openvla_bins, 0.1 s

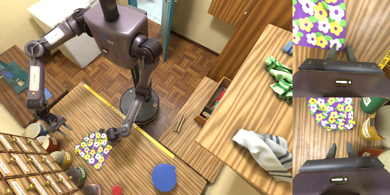R -542 233 937, 35 68 65, -55 71 -45, 32. L -223 305 996, -12 41 90, 46 -78 42, 33. Base. Camera 1879, -4 -41 -91

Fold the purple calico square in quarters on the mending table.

128 128 128 128 128 128 75 128 129 127 128 129 129 57 128 128 128
